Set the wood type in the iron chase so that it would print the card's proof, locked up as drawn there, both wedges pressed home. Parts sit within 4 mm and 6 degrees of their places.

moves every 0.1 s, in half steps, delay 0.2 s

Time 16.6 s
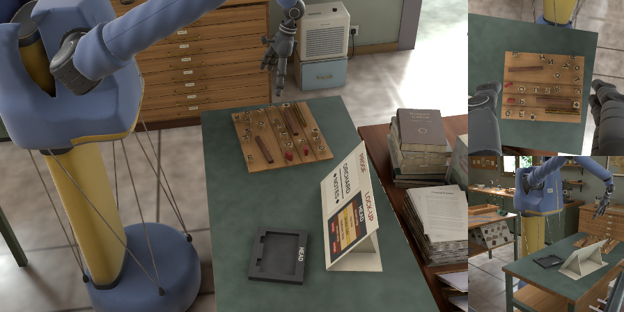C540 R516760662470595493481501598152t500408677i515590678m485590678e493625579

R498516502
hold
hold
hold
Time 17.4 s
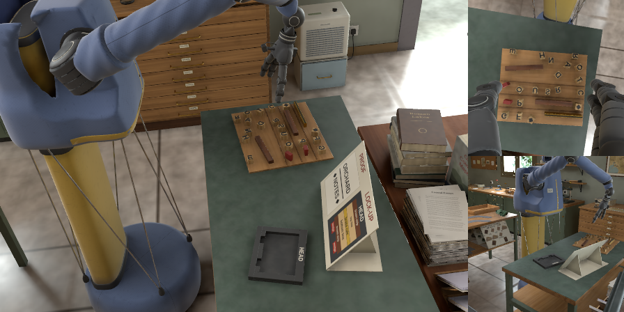C540 R516763661471595494476499597140t500418677i515580679m485580679e494628578

R489496483508468494500t500507500i500489500m500489500e489478489
R487496483510464494500t500506500i500489500m500489500e489480483
R487498481510462494500t500506500i500488500m500488500e489484481
R489498479510462494500t500507500i500489500m500489500e485482479
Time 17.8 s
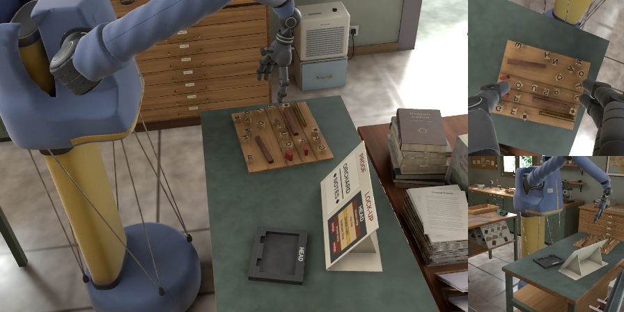C540 R514763658475597494457494590121t500426677i515570678m485570678e491623575

R487498479510462494500t500507500i500489500m500489500e485482479
R487498481510460494500t500508500i500488500m500488500e487482481
R487496481510460494500t500508500i500488500m500488500e487482481
R487496481508462494500t500509500i500488500m500488500
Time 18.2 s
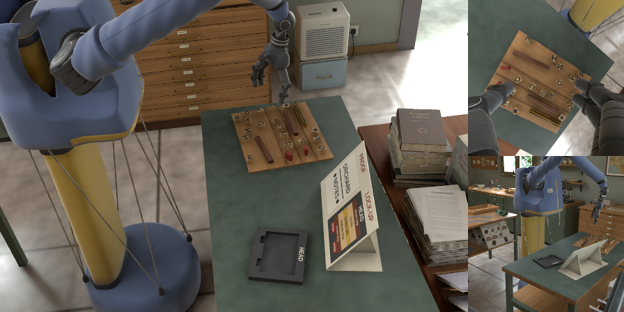C540 R513763653480598496432489573100t500434677i515556678m485556678e488619571

R487498481508462494500t500509500i500488500m500488500e491496474
R489500481508460494500t500510500i500488500m500488500e500516460
R489510479506460494500t500509500i500488500m500488500e504520464
R489522479506462492500t500510500i500488500m500488500e503512476
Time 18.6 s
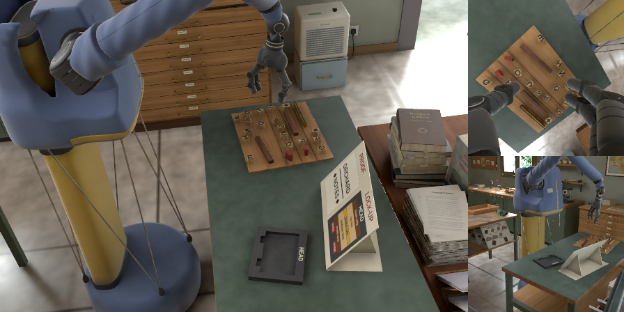C540 R510764648485599497412488546071t500446677i515540678m485540678e486617565

R485540481504462492500t500511500i500487500m500487500e511524481
R485556483504462494500t500512500i500489500m500489500e524554469
R487570481504460494500t500512500i500494500m500494500e528564469
R491574480504460492500t500513500i500496500m500496500e530568469
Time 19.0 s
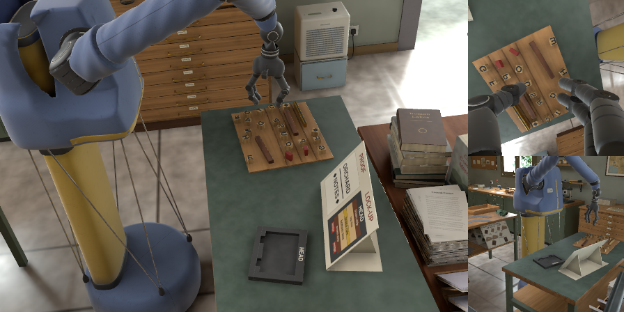C540 R508772644490599498403491522048t500457677i515528678m485528678e488623559

R487576479504460492500t500513500e530576467
R485578479502460492500t500503499i500496499m500496499
R487576481502462492500t500509497i500492498m500492498e523566481
R489574483502466492500t500503499i500498499m500498499e523584471
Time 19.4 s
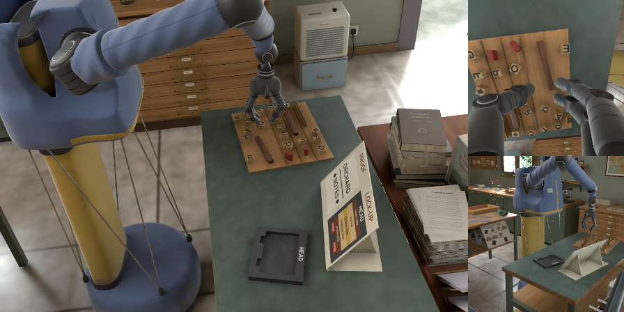C540 R507789639495600499400495492030t500471677i515524678m485524678e494637554

R491570486502472494500t500510498i500496499m500496499e519578471
R493560490502480496500t500500501i500504501m500504501e515558487
R494540496500488496500t500499501i500504501m500504501e510542493
R496524502e509540488
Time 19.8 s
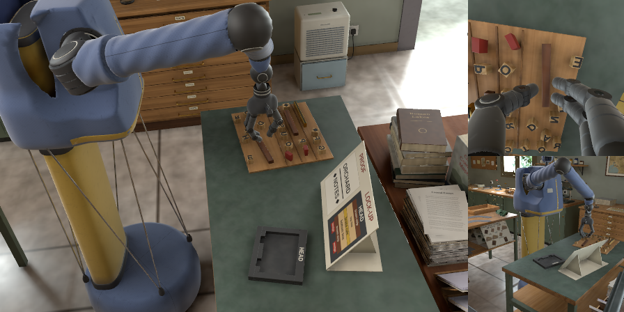C540 R505805636499600500404499471021t500477675i515521677m485521677e498651550

R496510502e505528488
hold
hold
hold
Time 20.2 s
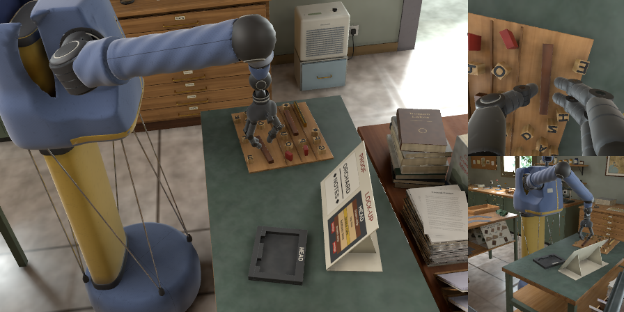C540 R505807636500600500405500469026t500475676i515523678m485523678e499656549

R498512504e505534486
R498526504e509564482
R498530502e507554482
R500524502500500500500e504530492
R498516504e504520500
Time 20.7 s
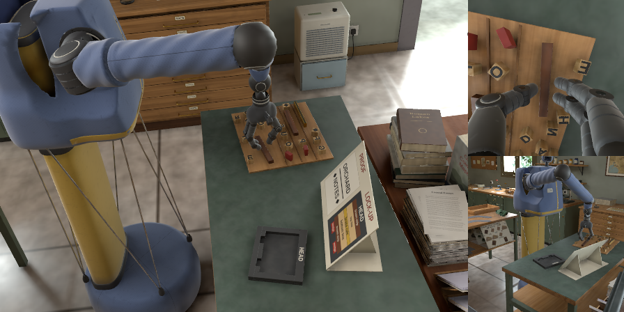C540 R505812636500600500405500470026t500475676i515523678m485523678e500664547

R498512504
R498508504
R498506502
hold
